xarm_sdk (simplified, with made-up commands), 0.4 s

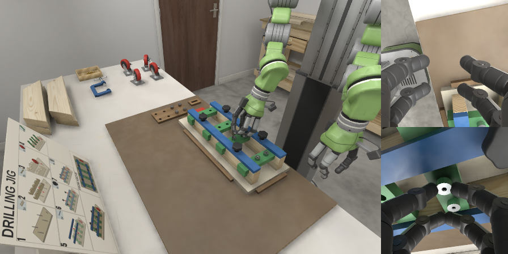R 521 73 973, 33 -10 -94, 31 95 0, 12, tips 18 -14 145, 18 14 146, -18 6 142, -18 -5 142. L 456 363 1011, 0 0 -100, 98 -20 0, 33, tips 19 24 147, 18 -25 147, -18 -24 147, -18 24 147. Base. Camera 997 521 1481, -40 -68 -61, -85 52 -1
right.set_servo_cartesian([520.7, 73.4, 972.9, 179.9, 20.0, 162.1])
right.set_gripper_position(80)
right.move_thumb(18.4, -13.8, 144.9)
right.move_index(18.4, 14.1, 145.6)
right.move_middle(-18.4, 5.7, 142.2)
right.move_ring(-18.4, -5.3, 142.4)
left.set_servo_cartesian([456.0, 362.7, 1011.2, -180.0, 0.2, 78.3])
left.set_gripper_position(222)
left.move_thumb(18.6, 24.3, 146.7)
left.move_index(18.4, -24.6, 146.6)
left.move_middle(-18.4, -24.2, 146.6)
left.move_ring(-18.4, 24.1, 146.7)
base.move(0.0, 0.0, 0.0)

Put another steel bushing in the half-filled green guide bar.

right.set_servo_cartesian([520.8, 73.4, 972.1, 179.9, 20.1, 162.1])
right.set_gripper_position(121)
right.move_thumb(18.4, -17.3, 145.2)
right.move_index(18.4, 17.8, 145.9)
right.move_middle(-18.4, 9.1, 142.6)
right.move_ring(-18.4, -8.9, 142.8)
left.set_servo_cartesian([456.0, 362.8, 1011.2, -180.0, 0.1, 78.3])
left.move_thumb(18.2, 24.7, 146.4)
left.move_index(18.4, -24.4, 146.6)
left.move_middle(-18.4, -24.6, 145.9)
left.move_ring(-18.4, 24.6, 146.3)
base.move(0.1, 0.0, 0.0)
